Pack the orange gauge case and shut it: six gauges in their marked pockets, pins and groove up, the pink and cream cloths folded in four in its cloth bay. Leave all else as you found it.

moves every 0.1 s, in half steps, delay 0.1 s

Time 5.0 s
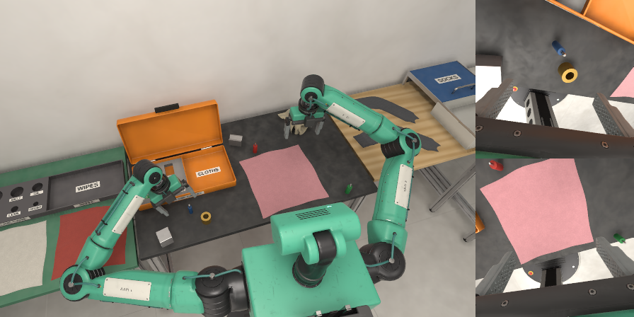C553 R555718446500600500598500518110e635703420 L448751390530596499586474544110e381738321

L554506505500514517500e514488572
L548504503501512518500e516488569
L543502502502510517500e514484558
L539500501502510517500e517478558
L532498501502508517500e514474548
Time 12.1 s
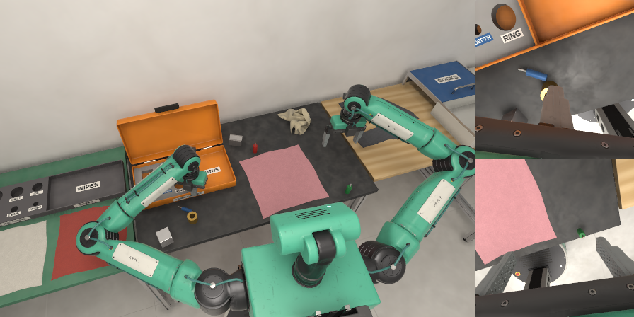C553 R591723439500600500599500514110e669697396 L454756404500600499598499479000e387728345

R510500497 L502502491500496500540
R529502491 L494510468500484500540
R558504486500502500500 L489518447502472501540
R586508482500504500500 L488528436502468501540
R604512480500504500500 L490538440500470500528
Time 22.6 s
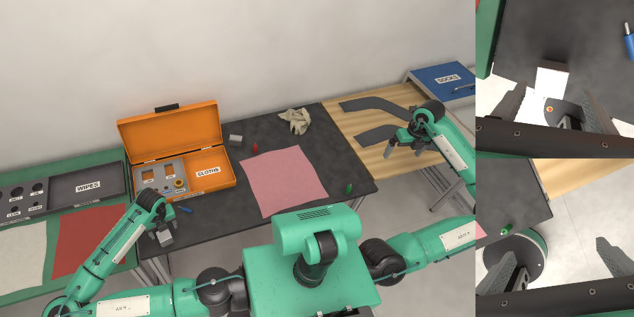C553 R649730429500600499600500508110e697715361 L428767370500600500587500550076e381729291

L490548493
L492554494500502500500
L497548498
L501528498
hold
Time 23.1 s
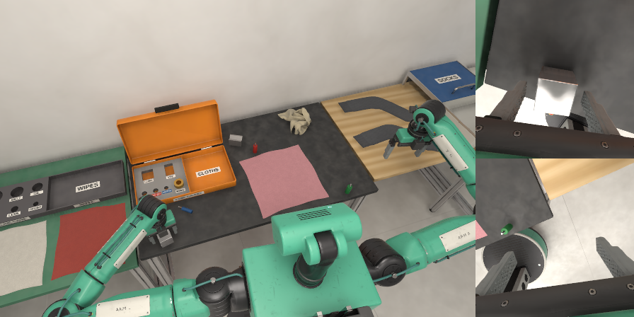C553 R649730429500600499600500508110e697715361 L426779369500600500588500548076e382729288

L500498497
L500498497500500500460
L500498500500500500460
L500498500500500500460
L500498497500500500460
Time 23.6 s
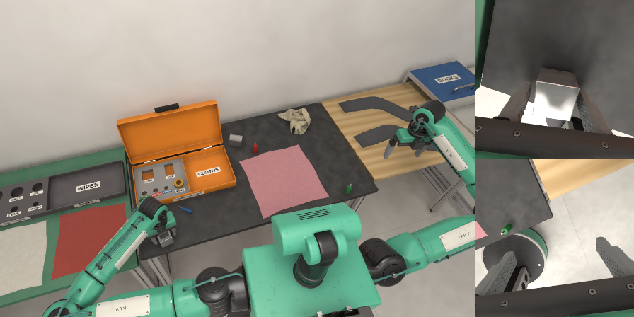C553 R649730429500600499600500508110e697715361 L426779369500600500588500548048e382729288

L500498497500500500490
L501498498500500500490
L501498498500500500490
hold
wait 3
L498464499500502500500
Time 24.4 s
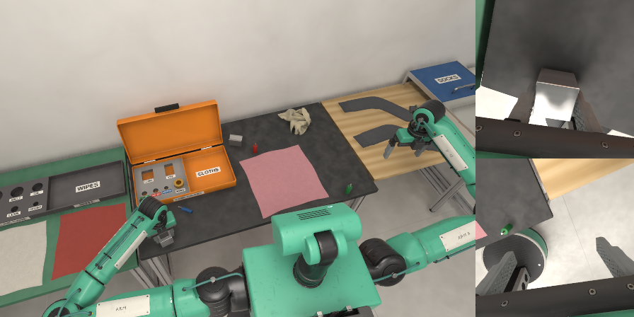C553 R649730429500600499600500508110e697715361 L426778369500600499588500548048e382729288

L499426502500504500500
L496398512500506500500
L489392529500508500500
L473424567500508500500
Re498498503 L459466602500508500500e494500595
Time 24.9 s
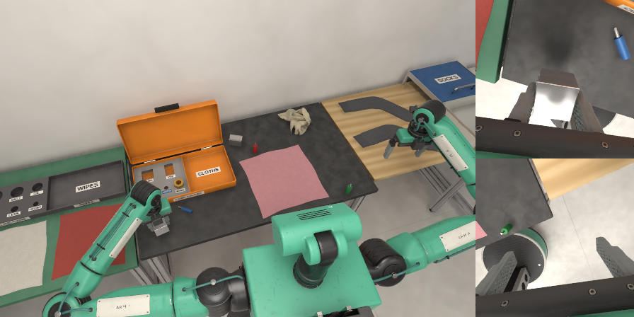C553 R649730429500600500600500508110e697715361 L423757377500600500590500543048e380730299

L451492616500508500500
L449496619502508501500
L451498620502508501500
L452498619503508502500
L451498620503508502500
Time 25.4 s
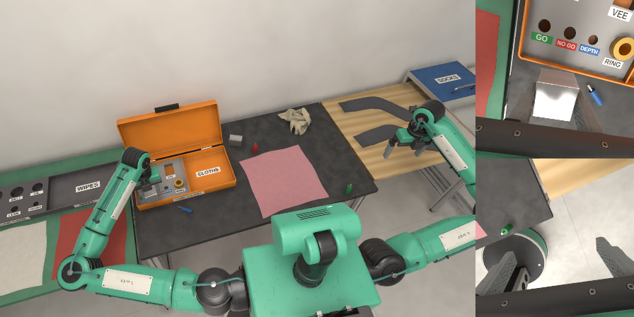C553 R649730429500600500600500508110e697715361 L409756413501600500594500535048e382730326

L450498617502508501500e527494597
L451500616502508501500e532490601
L454506608503506502500e534496592
Re500494500 L468532581503504502500e528504566
L479558549
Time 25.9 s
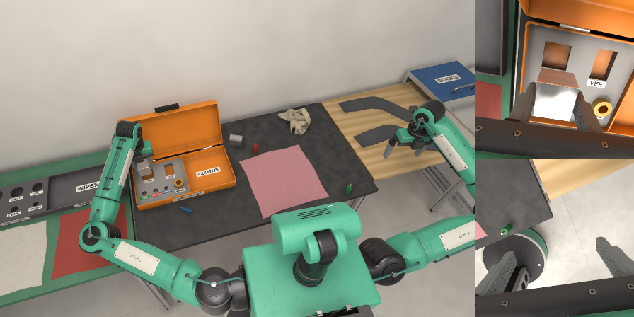C553 R649730430500600499600500508110e697715361 L398761440501600500595499530048e389730349

L487562520500502503500
L496550505
L500528497
hold
hold
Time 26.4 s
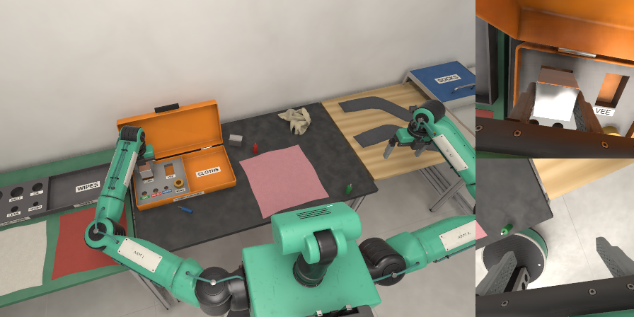C553 R649730429500600499600500508110e697715361 L397770441500600500596500529048e390734350

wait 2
L501500498
L501504496
L501508496
L500508497
L501508498
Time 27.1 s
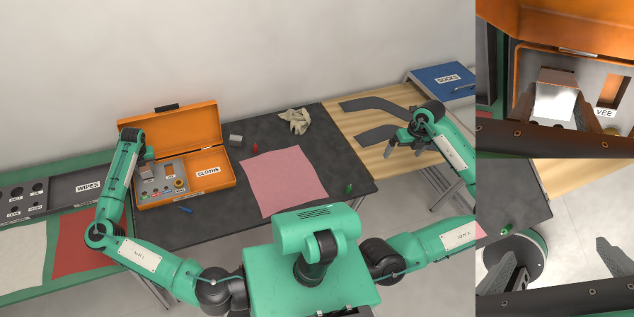C553 R649730429500600499600500508110e697715361 L397772441500600500596500529048e389734350

L501508498
L501508498
L500508497
L500508497
L501506498
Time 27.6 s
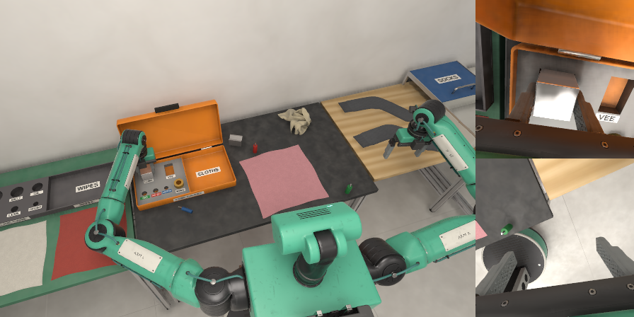C553 R649730429500600499600500508110e697715361 L397776441500600500596500529048e389736349

L501506498
L501504498
L500502497
L500498497
hold
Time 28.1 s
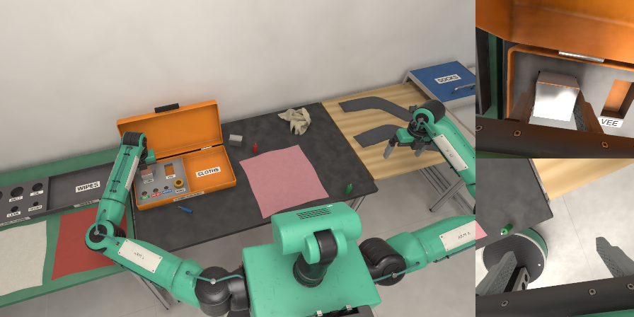C553 R649730429500600499600500508110e697715361 L397777441500600500596500529048e389736349

hold
L501498498500500500515
L501498498500500500507
hold
hold
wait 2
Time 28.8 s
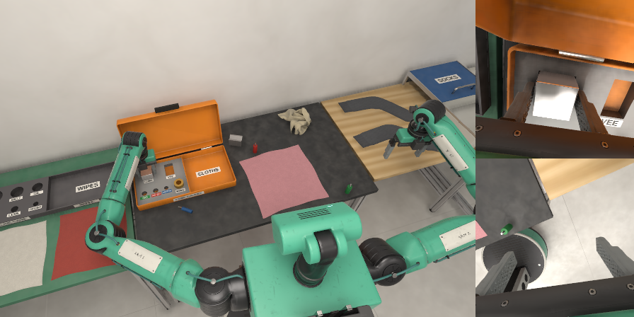C553 R649730429500600499600500508110e697715361 L397777441500600500596500529055e389736349

L498462499502492501500
L504428501503482502509
L537422507505476504500e507468520
L571436515505472506500
L599460524505470506500
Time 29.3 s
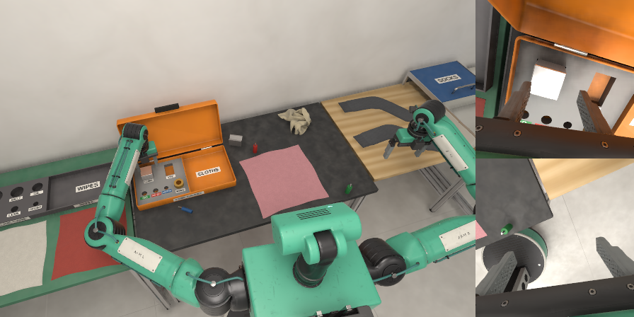C553 R649730429500600499600500508110e697715361 L404763443497600503589502545064e391731353

L620486529505468506500
L626498531505468506500
L627498530506470505500e546498566
L626498529506470505500e550484567
L623498529506470505500e556474569
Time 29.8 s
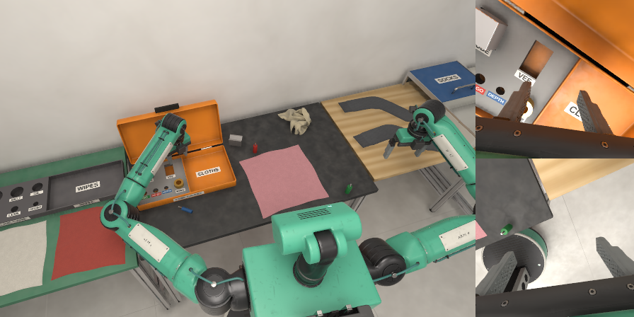C553 R649730429500600499600500508110e697715361 L442761453489599506570504572064e401729369

L625496530506470505500e567476574
L625496530505470504500e574474572
L626500529505470504500e580468570
L625496530506470505500e590474570
L621496538506470505500e600482567
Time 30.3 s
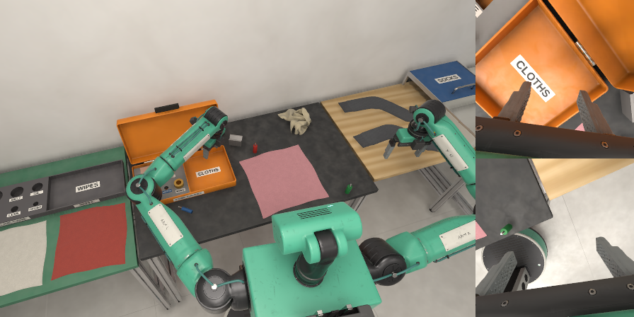C553 R649730429500600499600500508110e697715361 L473761461483598506549503587064e422722388

L611498548506470505500
L584498575506470505500
L555498601506470505500
L516500602506474505500
L490504594506478505500
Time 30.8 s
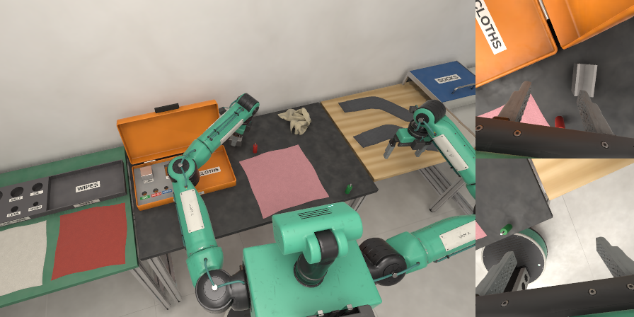C553 R649730430500600499600500508110e697715361 L494761483477597504522502598064e455719403

L478516566505486504500
L483534532503494502500
L490534510
L493518500
hold
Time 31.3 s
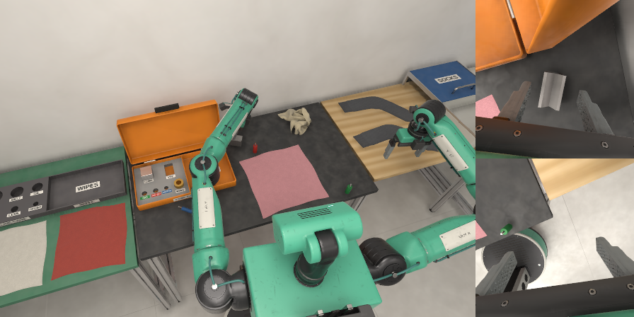C553 R649730429500600499600500508110e697715361 L491768493474597504515500599064e466723406

hold
hold
hold
L497498498
L495498496
hold
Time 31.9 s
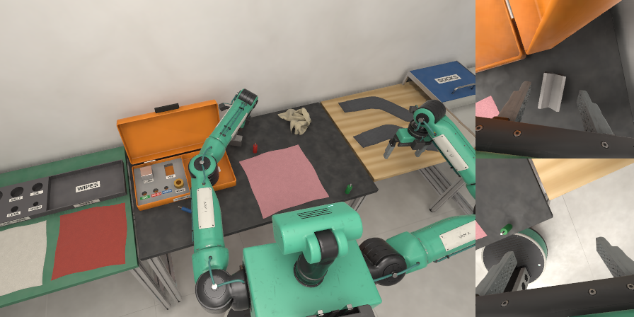C553 R649730429500600499600500508110e697715361 L491767493474597504515500599064e465723406

hold
hold
L506522495500502500500
L512546494e508522503
L508554496500502500500e508522503
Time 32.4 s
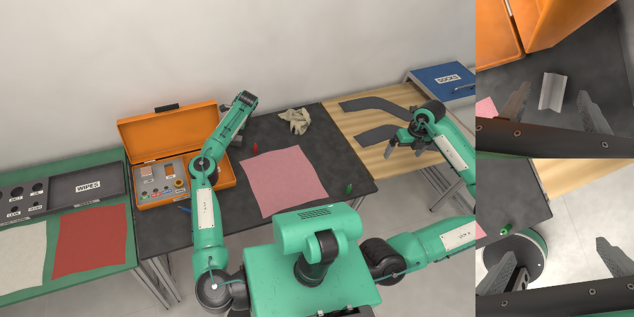C553 R649730429500600499600500508110e697715361 L492773492474597504516500599064e465725406

L502544497
L500526497
hold
hold
L498498496501500498460
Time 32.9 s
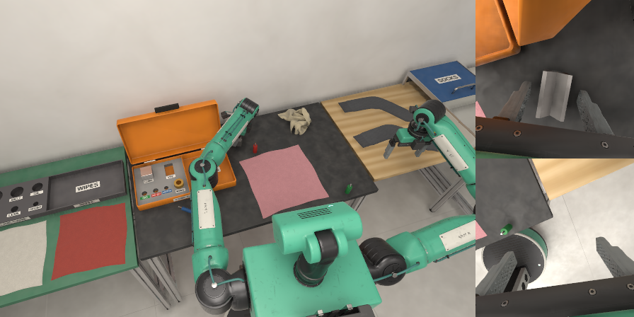C553 R649730429500600499600500508110e697715361 L493779492474597504517500599064e465728406

L498498496500500500460
L498498496500500500460
L500498497500500500460
hold
hold
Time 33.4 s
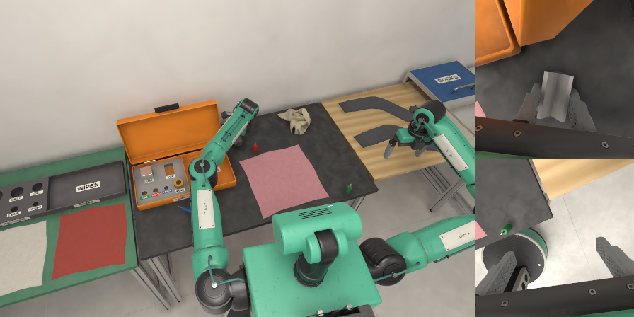C553 R649730429500600499600500508110e697715361 L492779492474597504517500599036e464728406

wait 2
L498462499500510500500
L500424497500520500500
L501392488501528498500
L502382474501534498500
L483420445500534500500e427460478
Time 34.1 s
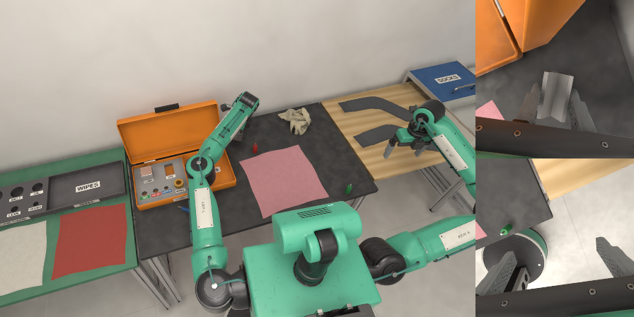C553 R649730429500600499600500508110e697715361 L493760490476597510537499593036e459719404

L466470418500532500500e387484464
L433496416498534499500e371504452
L403496426498536499500e376508445
L387496438497536500500e382510435
L383496446497536500500e392510427
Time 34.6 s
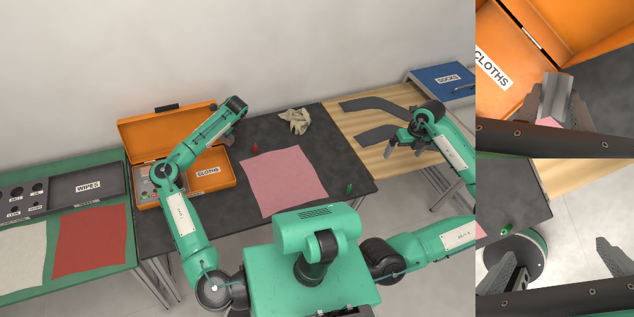C553 R649730429500600499600500508110e697715361 L476756472480597517562499578036e425718390

L380498451500536500500e398510422
L380496451500536500500e408514419
L380496451498536499500e416516415
L380498451498536499500e426516415
L384498451500534500500e436510415
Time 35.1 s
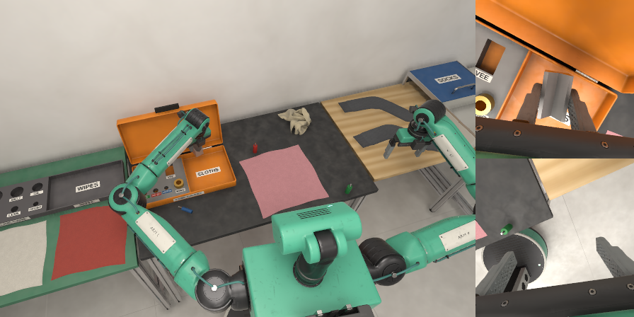C553 R649730429500600499600500508110e697715361 L444756459487597522586499552036e400721366

L387500451499534502500
L410520460499528502500
L442548474500516500500
L470558487
L491552496
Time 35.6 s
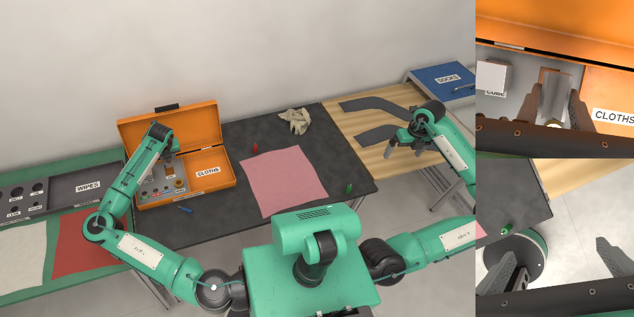C553 R649730429500600499600500508110e697715361 L420764449493597525595500530036e390727350

L501530496
hold
hold
L501494498
hold
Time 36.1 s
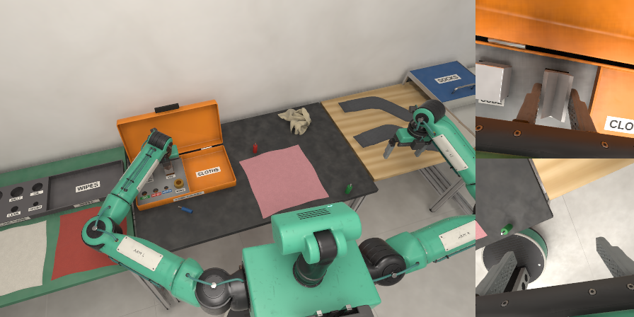C553 R649730429500600499600500508110e697715361 L419771449492597525595500530036e389729349

hold
L501494498
L504494498
hold
L501494498
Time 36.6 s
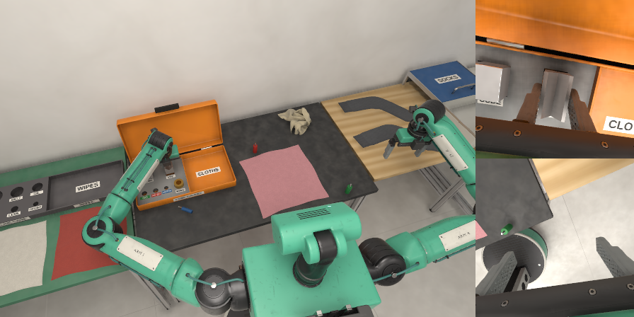C553 R649730429500600499600500508110e697715361 L420771449492597525595500530036e389729350

hold
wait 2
L500500497
L498504496500502500500
L498506496
L500506497
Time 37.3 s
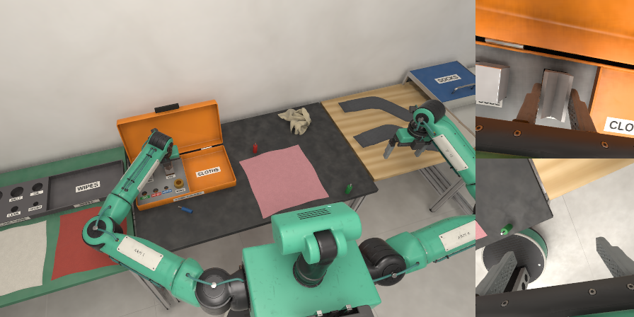C553 R649730429500600499600500508110e697715361 L419772449493597525596500529036e389730349

L500506497
L500506497
L500506497
L501506498e502498501
L501506498e500498500
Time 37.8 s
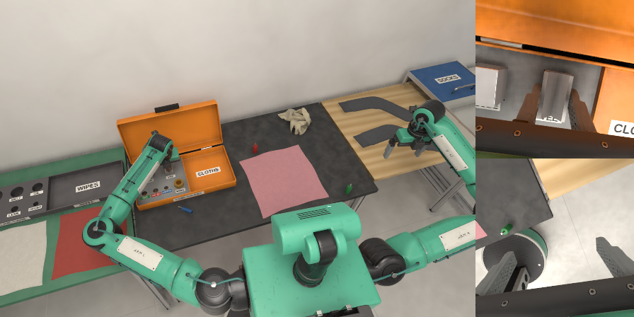C553 R649730429500600499600500508110e697715361 L419776449493597524596500529036e389730349

L501504498e502500504
L500506497
L500504497
hold
L500500497500500500500
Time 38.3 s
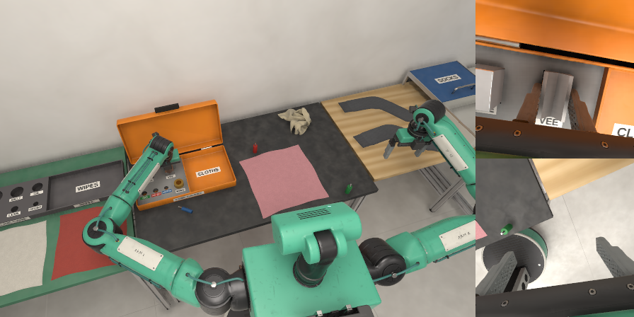C553 R649730429500600499600500508110e697715361 L419777449493596525596500529036e389731349

hold
L500496497
hold
hold
hold
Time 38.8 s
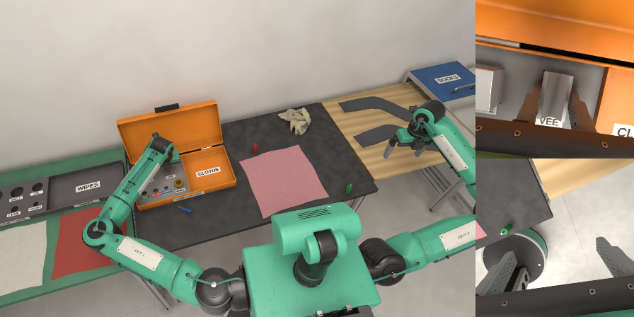C553 R649730429500600499600500508110e697715361 L419777449493596525596500529036e389731349

hold
hold
L500498497500500500514
L500498497500500500507
hold
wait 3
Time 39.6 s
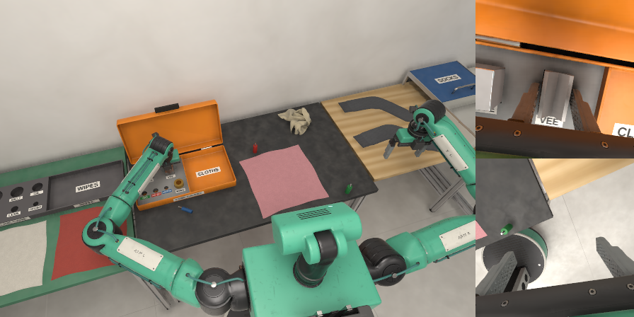C553 R649730429500600499600500508110e697715361 L419777449493597525596500529043e389731349

L501468498497500500500
L506436499496500499505
L526422505494500498500
L553430512492500497500
L584456525491500498500e540476567
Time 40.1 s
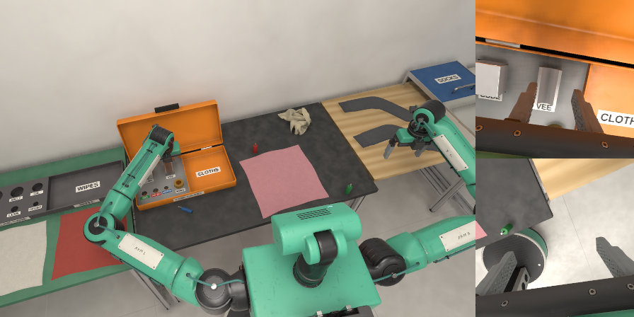C553 R649730429500600500600500508110e697715361 L425763451494598521596499529048e392726355

L606484532491500498500e552482581
L614498535494500498500e556490579
L617500534494500498500e562494578
L615500533492498497500e570492580
L616500531492500497500
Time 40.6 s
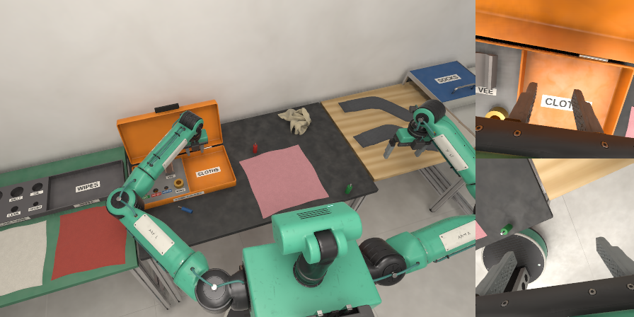C553 R649730429500600500600500508110e697715361 L456761460496599513595500530048e408722376

L615498533494500498500
L615498533494500498500
L615498533492500497500e592496564
L615498533492500497500e600490560
L614498535494500498500
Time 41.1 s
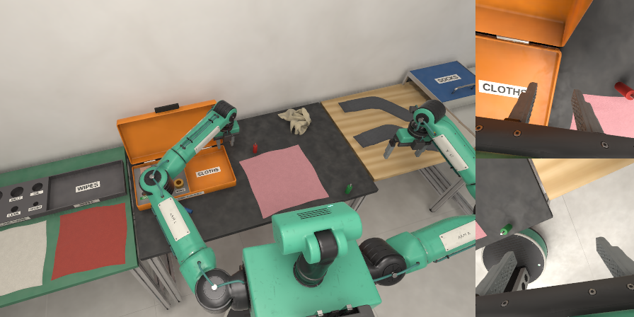C553 R649730429500600499600500508110e697715361 L488761470498600505595500530048e432721394

L612500533494500498500
L605502530494500498500
L591508525495500496500
L555522513
L519532504e521512506
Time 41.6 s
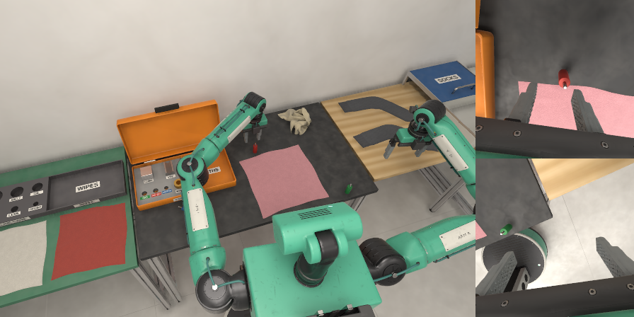C553 R649730430500600499600500508110e697715361 L514764478500600499595500530048e458722404

L500524500
hold
L500498497500500500500
hold
hold
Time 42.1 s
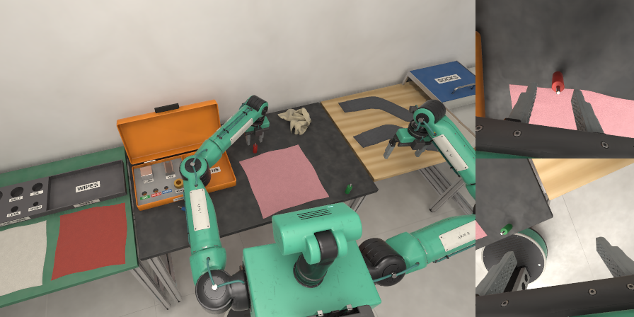C553 R649730429500600499600500508110e697716361 L514767478500600500595500530048e458723404

hold
hold
L497498498
L495498496
hold
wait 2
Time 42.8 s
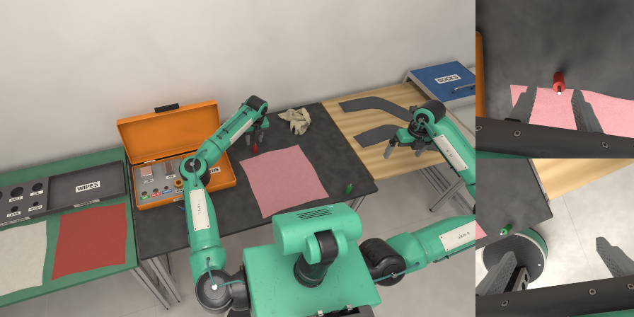C553 R649730429500600499600500508110e697716361 L514767478500600500595500530048e458723404

L507522498
L512544497
L510552497
L501544498
L498526496
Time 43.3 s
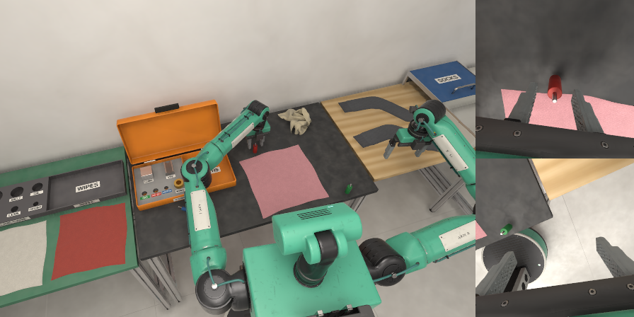C553 R649730430500600499600500508110e697716361 L516778478500600500595500530048e458729405

L498508496
hold
L498498499500500500460
L498498499500500500460
L498498499500500500461
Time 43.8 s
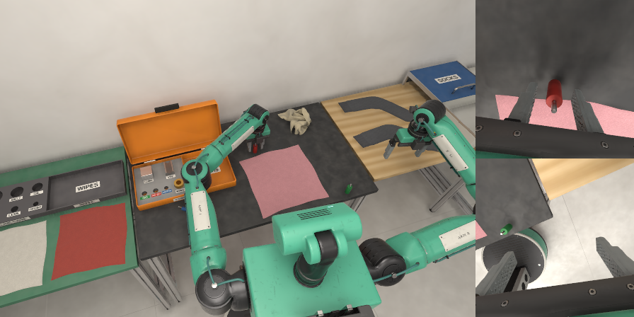C553 R649730429500600499600500508110e697716361 L516779478500600499595500530019e458729405

hold
hold
hold
L498462496
L496426495
L486398489e495446494
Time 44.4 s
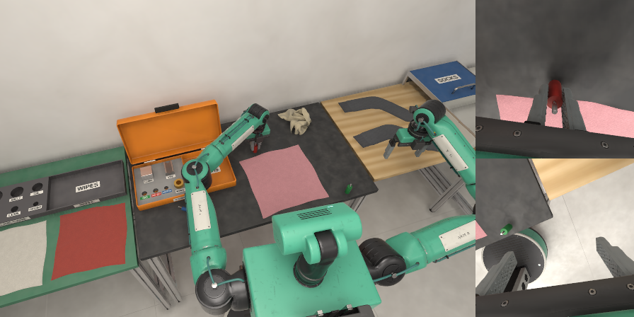C553 R649730430500600499600500508110e697716361 L516774478500600500595500530018e458726405

L467396481e477444488
L433428463e436470479
L401472446500500500500e396496465
L384494439e381506452
L384500439e391512449
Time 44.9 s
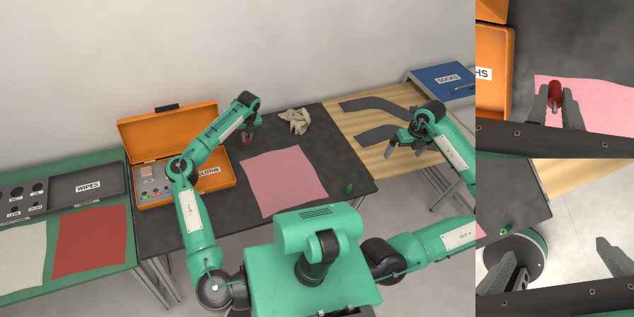C553 R649730429500600499600500508110e697715361 L499756469500600501595500530018e437718396

L387500438e399514445
L383500436e402512437
L383500436e406506428
L385500437
L385500437498500499500
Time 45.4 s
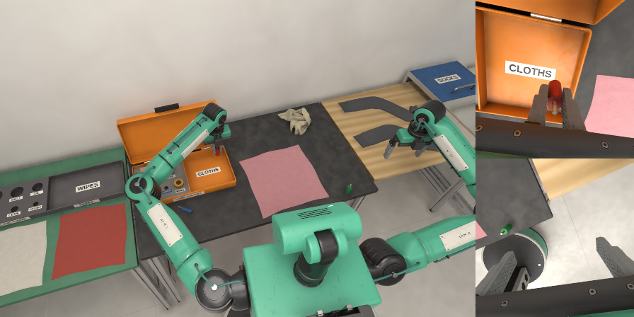C553 R649730429500600499600500508110e697715361 L465756451500600501595500530018e410721377

L385500437
L384500439
L385500437e442504414
L387500438
L385500437
